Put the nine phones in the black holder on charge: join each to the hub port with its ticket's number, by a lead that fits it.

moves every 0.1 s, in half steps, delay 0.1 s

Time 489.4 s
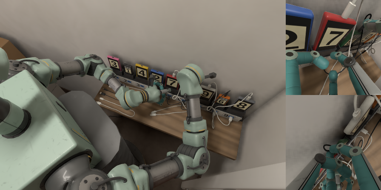C561 R549675365523586546468551420014t500527600i507495639m492496640e535656275 L524693364579543544557423472010t500500647i516490608m483490609e426665387

Rt500501502i506502500m494502500
Rt500500501i507501499m493502499
Rt500499498i508507504m492507503
Ri507511506m493511506
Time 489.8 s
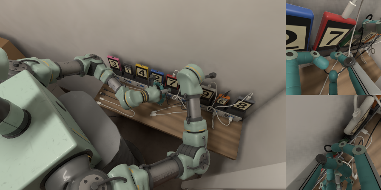C561 R549675365523586546468551420022t500528601i514498639m485499640e535656275 L524693364579543544557423472010t500500647i516490608m483490609e426665387

Ri503510505m498509504
Ri501507503m500506503
Ri500504502m500503502
Rt500500501i501503502m500502502
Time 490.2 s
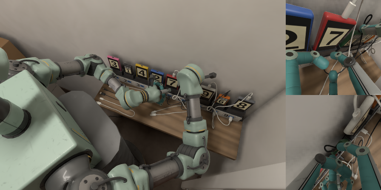C561 R549675365523586545468551420030t500527599i518510646m481510646e535656275 L524693364579543544557423472010t500500647i516490608m483490609e426665387

Rt500501501
Rt500501502i500501501
Rt500501502
Rt500501502
hold
Rt500500501 L496498497
R496496495 L490502494496502502500
R494494492502500499500 L480510485491502504500
R491492482507500497500 L460522473480506510500
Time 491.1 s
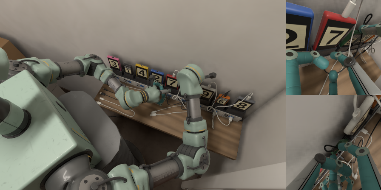C561 R549675364523586546468551420031t500528603i518511647m482510646e535656274 L523694364579544543558423473010t500500647i516490608m483490609e426666387

R488488475515500495500 L442532462473508513500
R484488468524502491500 L426540452466510517500
R481490465529502491500 L417546442460510519500
R477498467522506496500e480544450 L413550440459512520500
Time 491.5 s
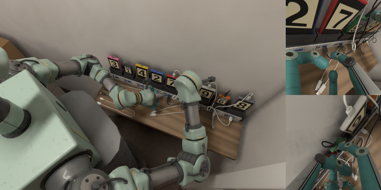C561 R547674360526580554470560426031t500529603i518511647m482510646e534660267 L512700356576557530563424484010t500500647i516490608m483490609e418668389

R475506472513512505500 L411552441457512521500
R472518478498518519500 L415550443458512518500
R471528485487522528500 L422546449461510516500
R467534487481524534500 L438536459469508513500
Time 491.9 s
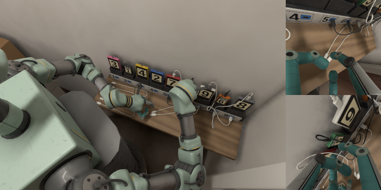C561 R543676356525580555460560431031t500528603i518511647m482510646e532664264 L499709346571569511570429497010t500500647i516490608m483490609e409668391

R468536489477526535500 L455524471478506510500
R469536486475526536500 L473512482
R469534486475524536500 L487504491
R469536486475524536500
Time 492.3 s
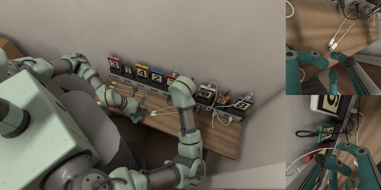C561 R538683354515590541440541432031t500529603i518511647m482510646e533662268 L493713343568573502573432502010t500500647i516490608m483490609e405668392

R469536486475524536500e501488526
R469536486475526536500e499490525
R469536486476526538500
R469536486476526538500
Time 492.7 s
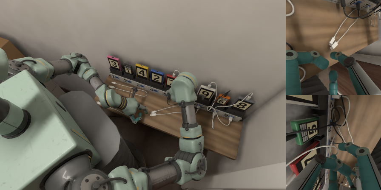C561 R532690352500596527424518437031t500528603i518511647m482510646e533660271 L493713342568573502573432502010t500500647i516490608m483490609e405668392

R471538485475526536500
R469538486475524536500
R469538486477524535500
R469536486478526537500
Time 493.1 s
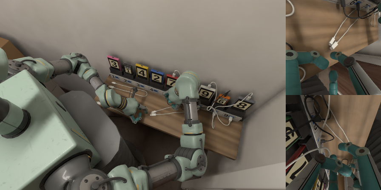C561 R527696350483597515415493448031t500529603i518511647m482510646e533659273 L493713342568573502573432502010t500500647i516490608m483490609e405668392

R471538485478526537500
R471538485476526538500
R471540485475524536500
R469540486475524536500
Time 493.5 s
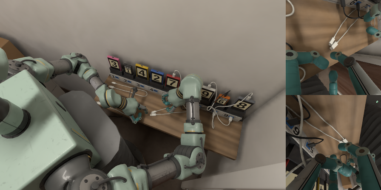C561 R522703347464593506412469463031t500529603i518511647m482510646e532659275 L493713342568573502573432502010t500500647i516490608m483490609e405668392

R471540485475524536500
R471540485477526535500
R471538485477526535500
R471538485479526535500
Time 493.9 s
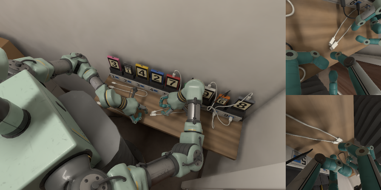C561 R517710345447585500417448481031t500528603i518511647m482510646e530661276 L493713342568573502573432502010t500500647i516490608m483490609e405668392

R473534486480522532500
R478528486484518526500
R482520491487512519500
R488510494493508512500
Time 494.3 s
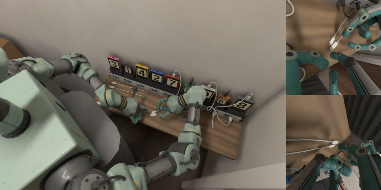C561 R513715343434575498425434496031t500529603i518511647m482510646e528663278 L493713342568573502573432502010t500500647i516490608m483490609e405668392

hold
hold
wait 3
R504502498 L502502499
R508506498 L508508498
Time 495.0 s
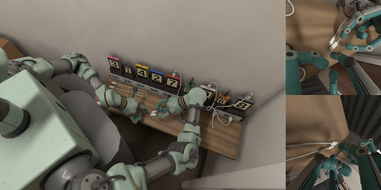C561 R512715343431573498427431498031t500529603i518511647m482510646e528663278 L493713342568573502573432502010t500500647i516490608m483490609e405668392

R515512499499498498500 L516518497498498501500
R520518499 L523524498
R521522501 L523528498
R516522501502498499500 L520526499
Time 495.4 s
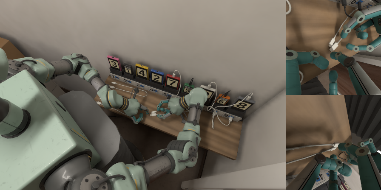C561 R515718343432573498427432498031t500528603i518511647m482510646e527662281 L496716342568574502574432503010t500500647i516490608m483490609e407669391

R506518499 L510522497
R499514498 L502516499
R492508497 L496512497
R488504497 L495508498
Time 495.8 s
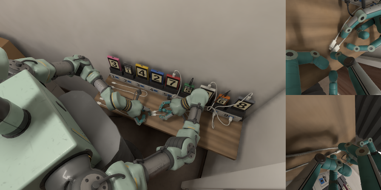C561 R516721343432573498427432497031t500529603i518511647m482510646e526662283 L498720342568574502574432503010t500500647i516490608m483490609e408670390

R481500498 L493506499
R479500497
R479498497
R479498497 L497502499t500499499
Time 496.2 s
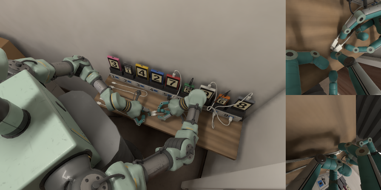C561 R514722343432573498427432497031t500528603i518511647m482510646e525664281 L497720342568573502573432503010t500501647i516490608m483490609e407670390

R483496497
R488498497
Lt500498499
Lt500497499
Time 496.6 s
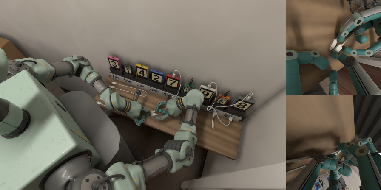C561 R511722343432573498427432497031t500529603i518511647m482510646e525665280 L497721342568573502573432503011t500502647i516490608m483490609e407671390

R497496499
Lt500497498
Lt500497498
Lt500497498
Ri492495498m509495498
Ri488493494m512493494
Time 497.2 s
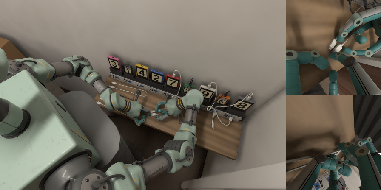C561 R511722343432573498427432497029t500529603i517510647m483509646e525665280 L497721342568573502573432503010t500500646i516490608m483490609e407671390

Ri488493494m512493494
Ri488493493m512494493 Lt500499500
Ri489494493m511494493 Lt500501501
Ri489494493m511495493
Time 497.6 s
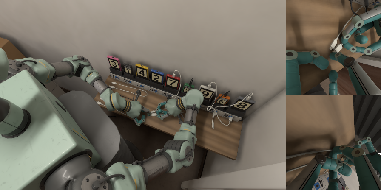C561 R511722343432573498427432497011t500528603i506502641m495501640e525665280 L497721342568574502574432503011t500498646i516490608m483490609e407671389

Ri489495493m511496493
Rt500499497i488496492m511497493
Rt500499498m512497493 Lt500501500
Rt500499497
hold
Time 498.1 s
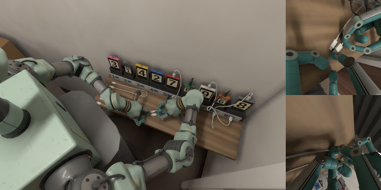C561 R511722343432573498427432497010t500528600i506499640m495498639e525665280 L497721342568574502574432503010t500500646i516490608m483490609e407671389

Rt500500499
Rt500500501
hold
Rt500501502
L497496499
L493490499
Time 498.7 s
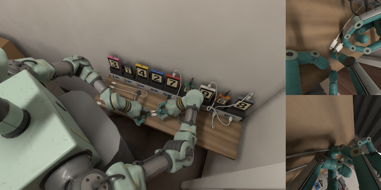C561 R511722343432573498427432497010t500528601i506499640m495498639e525665280 L497721342568574502574432503010t500500646i516490608m483490609e407671389

Rt500499498 L486482498
R498494496 L477470498
R498490496t500499498 L467458496
R498482496i488498493e499498503 L461448497
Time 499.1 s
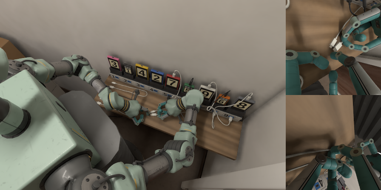C561 R511722343432573498427432497010t500527599i506498640m495497639e525665280 L494717342568574502574432503010t500500646i516490608m483490609e405670391

R497476499e502496504 L461448497
R497470499t500500501e505494502 L468456498
R499468498 L479472497
R499468498t500501502
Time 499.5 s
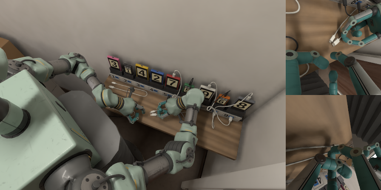C561 R511718343432574498427432497010t500527599i506498640m495497639e526664279 L488710342568574502573432503010t500500646i516490608m483490609e402668393

R499474498t500501502
R499482498
Rt500499498
hold
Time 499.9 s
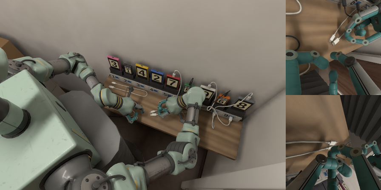C561 R511715343432573498427432497010t500528601i506498640m495497639e527663278 L488710342568574502574432503010t500500646i516490608m483490609e402668393

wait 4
Rt500501501
Rt500501502 L501498497
Rt500501502
hold
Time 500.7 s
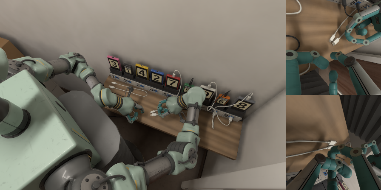C561 R511715343432573498427432497010t500528601i506498640m495497639e527663278 L488710342568574502574432503010t500500646i516490608m483490609e402668393

Rt500499498 L499496498
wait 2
R496502497
R496508497
R496518497t500500501
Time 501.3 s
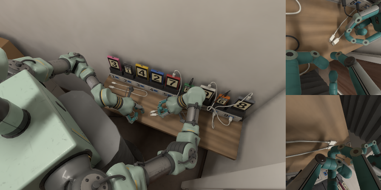C561 R511715343432573498427432497010t500527599i506498640m495497639e527664278 L488710342568574502574432503010t500500646i516490608m483490609e402668393

R499524498t500501501
R499526498t500501502
R499522498t500501502
R497516499t500500501
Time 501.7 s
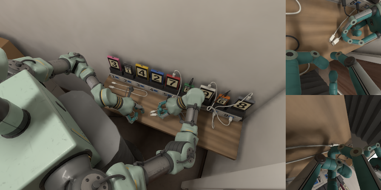C561 R511719343432573497427432497010t500528601i506498640m495497639e525665280 L488710342568574502574432503010t500500646i516490608m483490609e402668393

R499510498t500499498
hold
hold
hold
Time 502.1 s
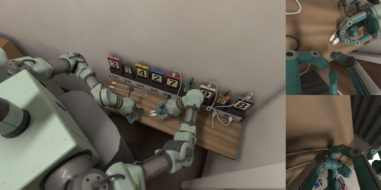C561 R511721343432573498427432497010t500527599i506498640m495497639e524665280 L488710342568574502574432503010t500500646i516490608m483490609e402668393

hold
Ri509511507m491511507
Rt500501501i509511506
Rt500501502i509509505m491509506
Rt500501502i507505502m491506503
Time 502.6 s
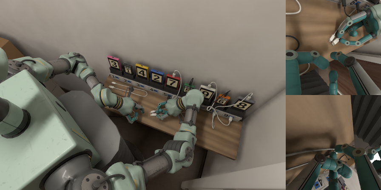C561 R511721343432573498427432497022t500528600i513508645m488507645e524665280 L488710342568574502574432503010t500500646i516490608m483490609e402668393

hold
Rt500499498
hold
hold
hold
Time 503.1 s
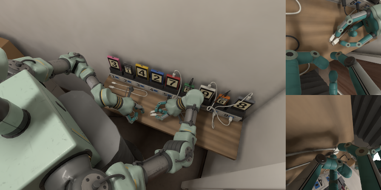C561 R511721343432573498427432497030t500527599i518510646m482511647e524665280 L488710342568574502574432503010t500500646i516490608m483490609e402668393

R499492498
R499484498t500500501
R499472498t500501501
R499466498t500501502
R499466498t500501502
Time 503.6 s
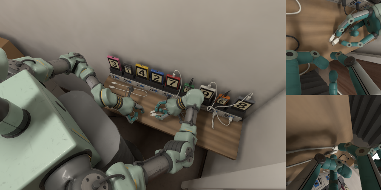C561 R511719343432573498427432497030t500528600i518510646m482511647e526664279 L488710342568574502574432503010t500500646i516490608m483490609e402668393

R496472497t500501502
R496480497
hold
hold
